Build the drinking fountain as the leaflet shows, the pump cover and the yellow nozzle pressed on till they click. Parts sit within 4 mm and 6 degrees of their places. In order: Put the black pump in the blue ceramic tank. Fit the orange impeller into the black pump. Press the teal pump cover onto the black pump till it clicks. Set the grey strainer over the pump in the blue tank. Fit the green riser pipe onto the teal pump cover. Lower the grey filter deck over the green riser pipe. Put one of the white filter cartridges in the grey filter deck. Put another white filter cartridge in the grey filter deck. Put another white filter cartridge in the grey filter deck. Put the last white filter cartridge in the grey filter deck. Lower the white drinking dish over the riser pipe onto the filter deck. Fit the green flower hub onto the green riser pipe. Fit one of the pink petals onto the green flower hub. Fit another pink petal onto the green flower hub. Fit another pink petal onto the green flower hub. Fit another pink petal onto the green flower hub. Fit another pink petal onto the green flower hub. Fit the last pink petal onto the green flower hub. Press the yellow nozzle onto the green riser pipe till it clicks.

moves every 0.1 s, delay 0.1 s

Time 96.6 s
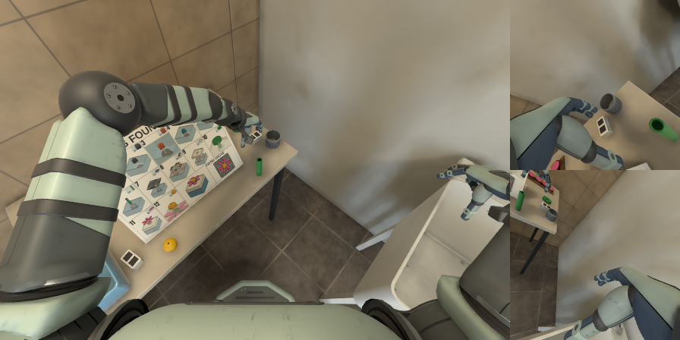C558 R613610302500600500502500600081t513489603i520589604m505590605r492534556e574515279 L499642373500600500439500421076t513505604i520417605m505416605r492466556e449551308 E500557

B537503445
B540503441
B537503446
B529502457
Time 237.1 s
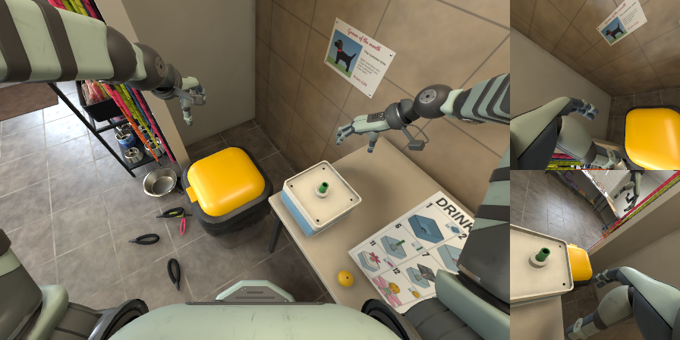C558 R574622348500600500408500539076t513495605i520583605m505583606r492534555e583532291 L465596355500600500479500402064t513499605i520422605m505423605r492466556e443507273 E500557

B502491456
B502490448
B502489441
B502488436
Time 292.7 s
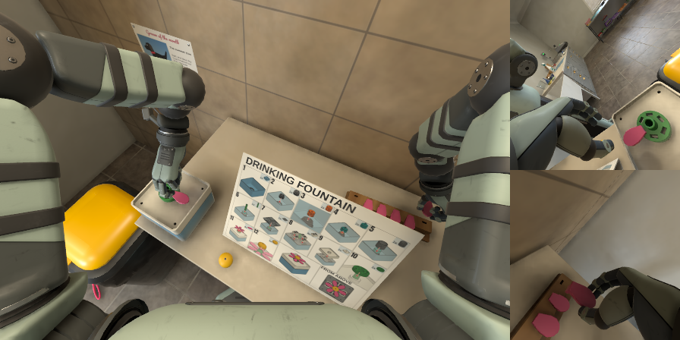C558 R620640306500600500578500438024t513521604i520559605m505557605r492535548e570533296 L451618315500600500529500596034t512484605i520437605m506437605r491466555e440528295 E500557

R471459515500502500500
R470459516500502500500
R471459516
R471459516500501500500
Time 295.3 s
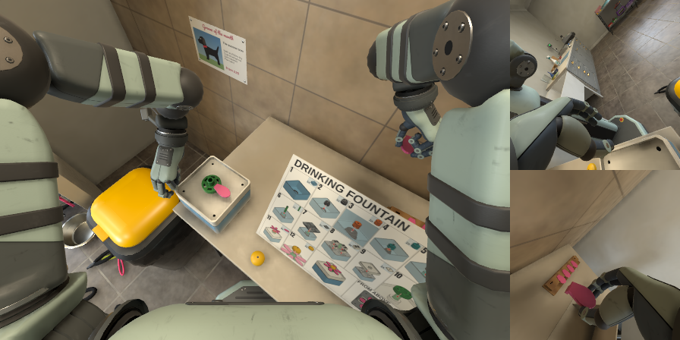C558 R587596324500600500574500433024t512521604i519559605m506557605r492536547e545515280 L451618315500600500529500596034t512484605i520437605m506437605r491466555e444528296 E500557

R503500497 B496551572
B496549570
B497545565
B498540558
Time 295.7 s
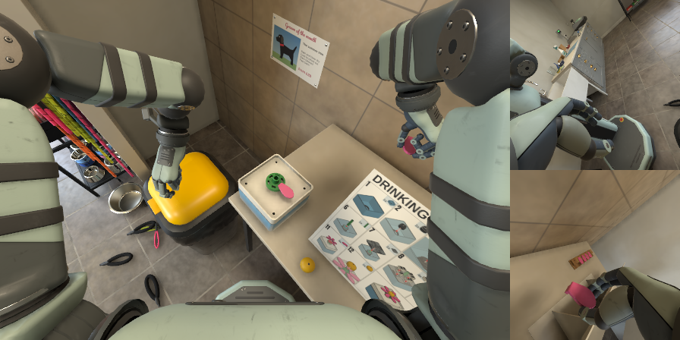C558 R589596324500600500574500433024t512521604i519559605m506557605r492536547e547515280 L452618315500600500529500596034t512484605i520437605m506437605r491466555e445527296 E500557

B498533547
B499524534
B500514521
hold
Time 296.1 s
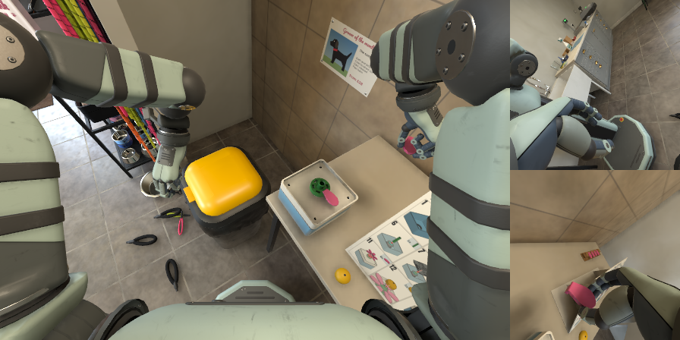C558 R589595324501600500574500433024t512521604i519559605m506557605r492536547e546515281 L453618315500600500529500596034t512484605i520437605m506437605r491466555e444528296 E500557

hold
hold
hold
hold
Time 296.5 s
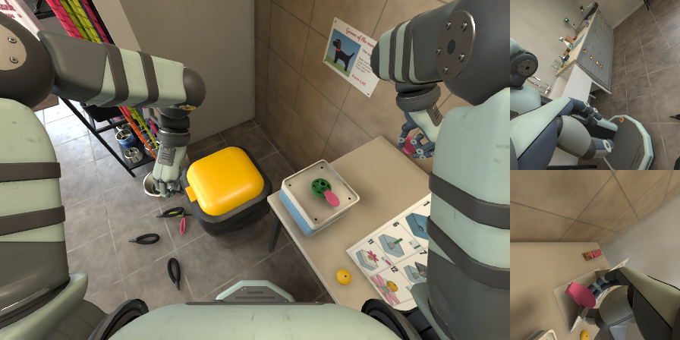C558 R588596324500600500574500433024t512521604i519559605m506557605r492536547e541515282 L451617315499600500529500596034t512484605i520437605m506437605r491466555e439528295 E500557

hold
hold
hold
hold
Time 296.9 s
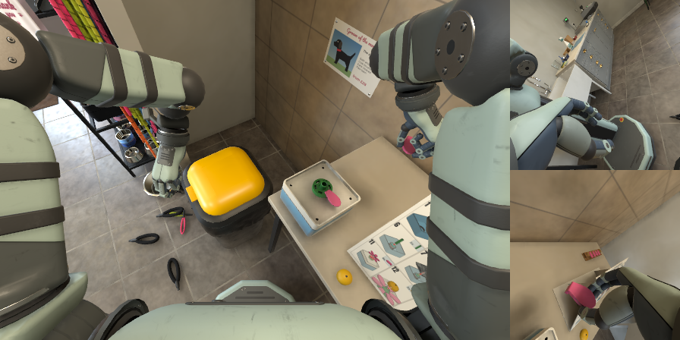C558 R589596324500600500574500433024t512521604i519559605m506557605r492536547e542515282 L452618315500600500529500596034t512484605i520437605m506437605r491466555e441528296 E500557

R493506496
R484513494500501500500
R476519491500502500500
R470524489
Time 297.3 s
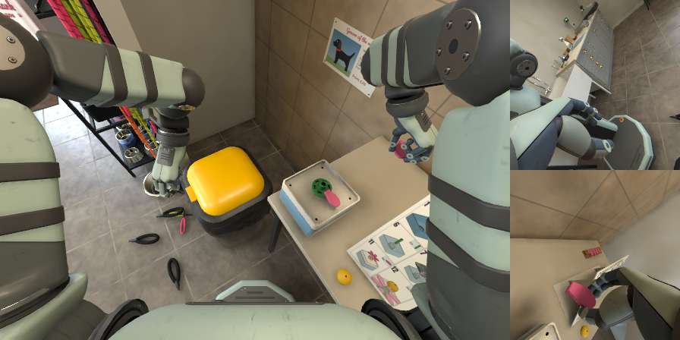C558 R584600323500600500573500432024t512521604i519559605m506557605r492536547e542515282 L451617315500600500529500596034t512484605i520437605m506437605r491466555e440528296 E500557

R466528488500502500500
R464530488
R464530488500502500500
R464530488500503501500
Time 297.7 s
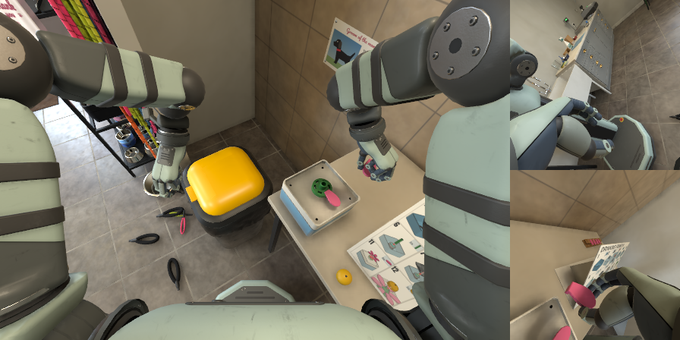C558 R569613319501600500572500430024t512521604i519559605m506557605r492536547e542517283 L452618315500600500529500596034t512484605i520437605m506437605r491466555e441528296 E500557

R464530488
R465530487500502500500
R467527488500502500500
R471524490501502501500
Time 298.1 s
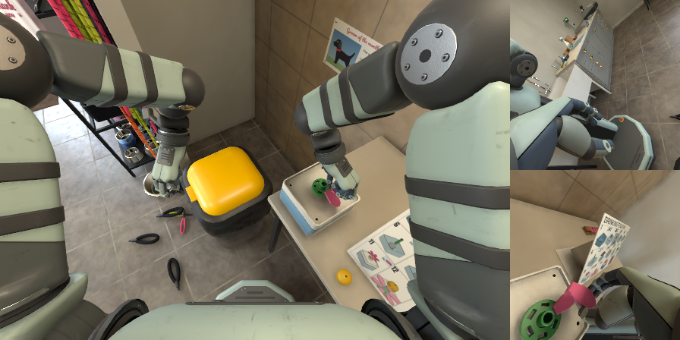C558 R553626314501600500569499428024t512521604i519559605m506557605r492536547e541522289 L452618315500600500529500596034t512484605i520437605m506437605r491466555e441528296 E500557

R477519492
R484513494500501500500
R492506496
hold
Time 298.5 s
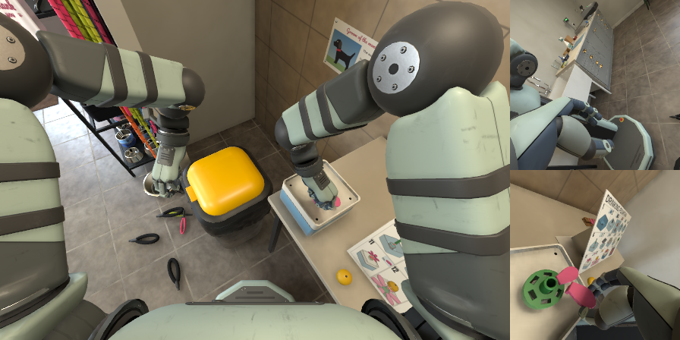C558 R544634311501600500568500427024t512521604i519559605m506557605r492536547e539528293 L452618315500600500529500596034t512484605i520437605m506437605r491466555e441528295 E500557

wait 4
R501499499
hold
hold
R502501502499498501500
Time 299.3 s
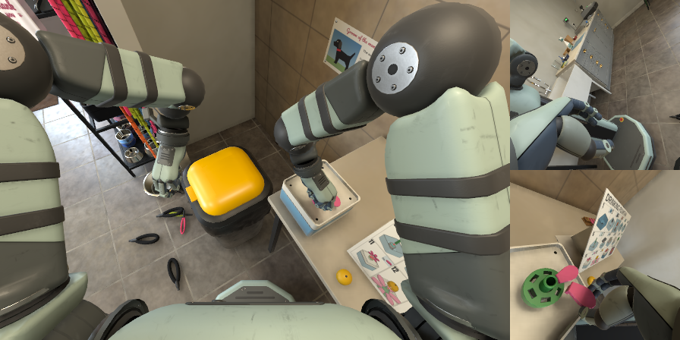C558 R544634311500600500568500427024t512521604i519559605m506557605r492536547e539528293 L452618315500600500529500596034t512484605i520437605m506437605r491466555e441528295 E500557

R503503505497495501500
R503504506496494501500
R503504505497495501500
R502502502498497501500
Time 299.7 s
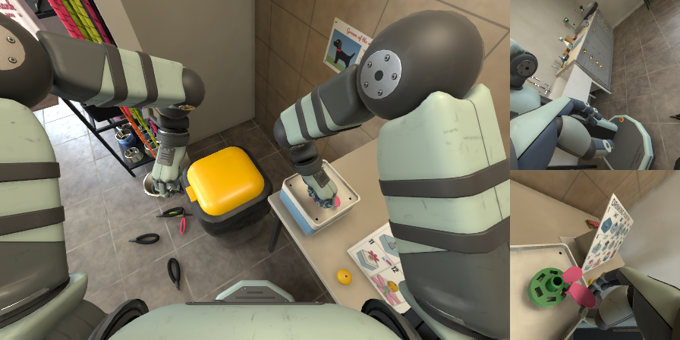C558 R545635313499600496572498431024t512521604i519559605m506557605r492536547e537530294 L452618315500600500529500596034t512484605i520437605m506437605r491466555e441528296 E500557

R501500499
hold
hold
hold
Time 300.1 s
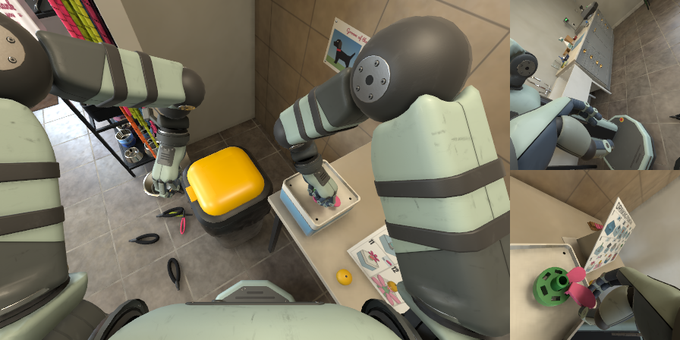C558 R545636314498600494574497433024t512521604i519559605m506557605r492536547e536531294 L452618315500600500529500596034t512484605i520437605m506437605r491466555e441528296 E500557

R499500499501500500500
R499501498
R501501497
R502502497
